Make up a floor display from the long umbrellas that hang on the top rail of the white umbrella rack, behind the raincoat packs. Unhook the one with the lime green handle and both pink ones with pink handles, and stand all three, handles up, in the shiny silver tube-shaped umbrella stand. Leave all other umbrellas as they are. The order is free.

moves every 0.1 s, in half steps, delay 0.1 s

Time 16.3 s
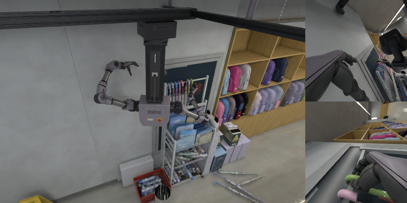C533 R620737722471436571593500537012t515532624i522559626m505559626r489554622l470555609e633785604 L453663641549581531451556433096t515512623i526395624m505394625r484394622l460398603e388694561

Ri499487495
R500498500t503524491i499485495m500493497r500499500l500499500
R500492500m500492497
R500482498t503524491i499484494
R500466496500500502500t504526489i499483493m500490496
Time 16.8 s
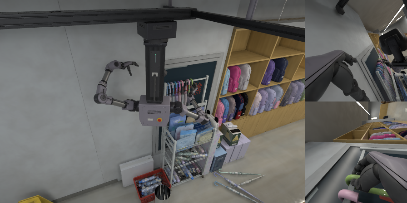C533 R620736722471436571593500537010t514535624i522559626m505559626r489553622l470554610e634784605 L453663641549581531451556433096t515512623i526395624m505394625r484394622l460398603e388694561

R500452496t505529487i498481492m500489495
R500434500504500504500t505531486i498480492
R500422504508500506500
R496424512518500511500
R491432518527500513500t506530486i498480491
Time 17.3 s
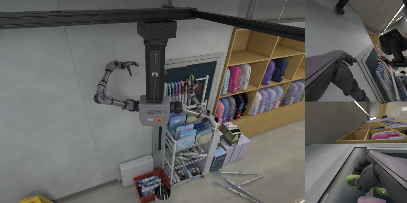C533 R620719722475430567593502538009t514535624i522559626m505559626r489553622l470554609e635780611 L453663641549581531451556433096t515512623i526395624m505394625r484394622l460398603e388694561

R489436526533502515500
R489432528533502513500
R489428524526500511500
R491426514514502507500
R496422500508506504500
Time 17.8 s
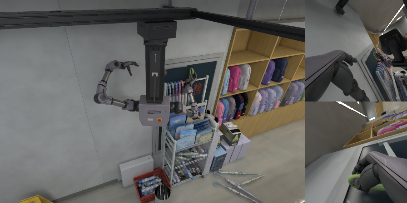C533 R618700727483414549593503537009t514536623i522560626m505559625r489553622l470554609e618791634 L453663641549581531451555433096t515512623i526395624m505394625r484394622l460398603e388694561

R496420492506510504500
R497414486504516502500
R493408484504520500500
R491400486504520500500
R490398490504522500500
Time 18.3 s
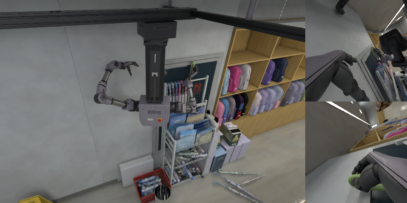C533 R617677724491412547597503524008t514536623i522560626m505559625r489553622l470554609e612783650 L453663641549581531451555433096t515512623i526395624m505394625r484394622l460398603e387694561

R490392492502522500500
R490392494502522502500
R490388494502522500500
R488388498500520500500
R490386498500516500500
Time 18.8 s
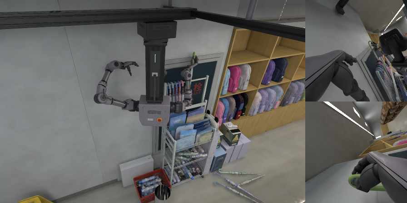C533 R614648722501412547600503504008t514536623i522560626m505559625r489553622l470554609e598764669 L453663641549581531451556433096t515512623i526395624m505394625r484394622l460398603e388694561

R492390498
R494388494502504500500
R496386490502502498500
R496388488502500498500t507529487i498479491m500489495
R497390486502500496500
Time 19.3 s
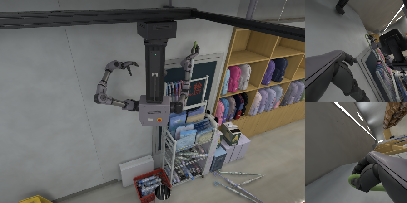C533 R613619720502411546600503500008t515536623i522560626m505559625r489553622l470554609e590739676 L453663641549581531451556433096t515512623i526395624m505394625r484394622l460398603e387694561

R493388484502500496500
R491392480502500496500
R489392476502500496500
R489394472502500496500
R487398467502500496500
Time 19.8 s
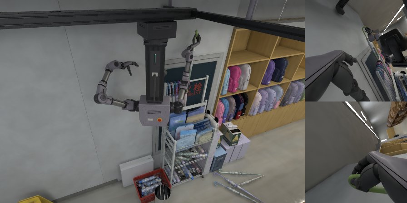C533 R610590715499410544600499499008t516535623i522560626m505558625r489553622l470554609e585712673 L453663641549581531451556433096t515512623i526395624m505394625r484394622l460398603e387694561

R483398463502498494500
R484404459502498494500
R484410457502500494500
R484418455
R484424451500500496500
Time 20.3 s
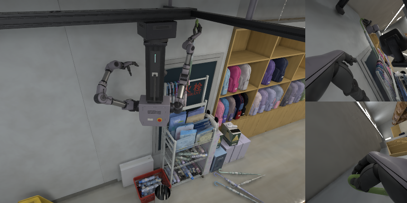C533 R605566704495409542600494500008t516535624i522560626m505558625r489553622l470554609e580689661 L453663641549581531451556433096t515512623i526395624m505394625r484394622l460398603e387694561

R482432449500500494500
R484440451500500494500
R488450455
R492454454498500498500
R498462450498500500500
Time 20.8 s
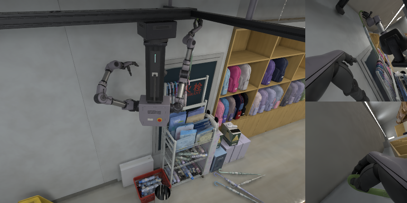C533 R601550691492410542600490500008t516535624i522560626m505558625r489553622l470554609e577674647 L453663641549581531451556433096t515512623i526395624m505394625r484394622l460398603e387694561

R504468444498500504500
R508476440496500508500t504529486i498478490
R511480436494500512500
R510486444491500514500
R510488450492500512500
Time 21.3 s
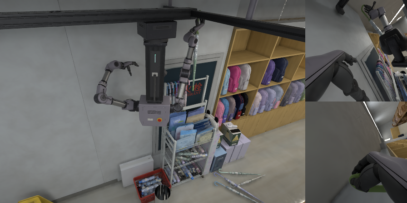C533 R603544676499411546600498500008t517535623i522560626m505557625r489553622l470554609e577668638 L453663641549581531451556433096t515512623i526395624m505394625r484394622l460398603e387694561

R508494462494500510500
R507496472496500508500
R503498486t503528487m500491496
hold
hold
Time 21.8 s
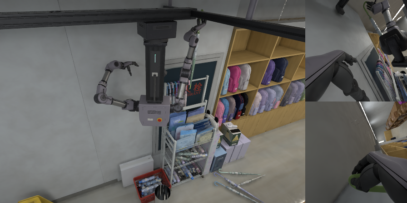C533 R605544670503413550600504500008t515536623i522560626m505558625r489553622l470554609e576666634 L453663641549581531451556433096t515512623i526395624m505394625r484394622l460398603e388694561

B499500500
B496502500
B490506500
B483510500
B476514500
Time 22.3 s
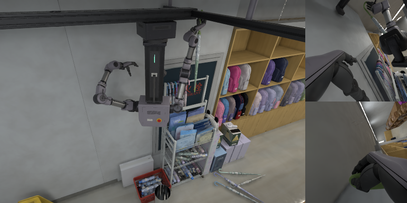C533 R603544666503413550600504500008t514536623i522560626m505558625r489553622l470554609e574666631 L451663637549581531451556433096t515512623i526395624m505394625r484394622l460398603e385694558

B469518500
B463522500
B458525500
B452529500
B447532500
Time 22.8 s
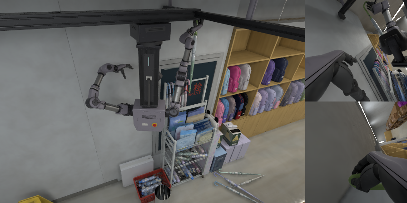C533 R590544647503413550600504500008t514536623i522560626m505558625r489553622l470554609e561666611 L438663618549581531451556433096t515512623i526395624m505394625r484394622l460398603e372694538

B444533499
B440535499
B439536500
Rt506527488m500489495 B438537500
B437537500
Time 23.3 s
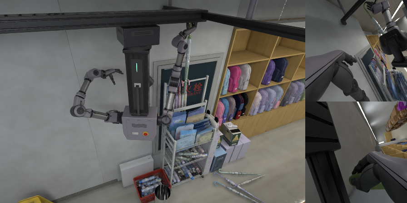C533 R569544616503413550600504500008t515536623i522560626m505558625r489553622l470554609e541666580 L418663587549581531451556433096t515512623i526395624m505394625r484394622l460398603e352694508

B438536500
B440536500
B440536499
B444534499
B446532500
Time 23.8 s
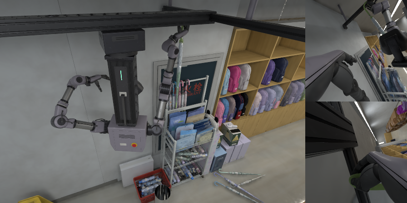C533 R549544585503413550600504500008t515536623i522560626m505558625r489553622l470554609e520666549 L397663557549581531450556433096t515512623i526395624m505394625r484394622l460398603e331694477

B452528500
B456526500
B461523500
B467520500
B474515500
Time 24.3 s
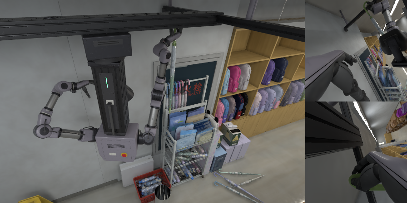C533 R535544564503413550600504500008t515536623i522560626m505558625r489553622l470554609e506666528 L383663535549581531450556433096t515512623i526395624m505394625r484394622l460398603e317694456

B481511500
B488507500
Ri498477489
hold
hold
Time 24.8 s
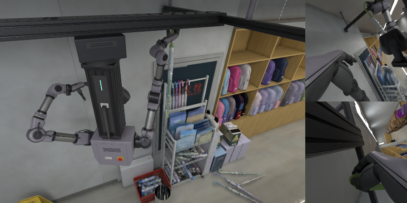C533 R531544558503413550600504500008t515536623i522559626m505558625r489553622l470554609e502666523 L379663530549581531450556433096t515512623i526395624m505394625r484394622l460398603e313694450

R502512508
R501528518
R503548532500502500500
R503564536
R504584548498502500500
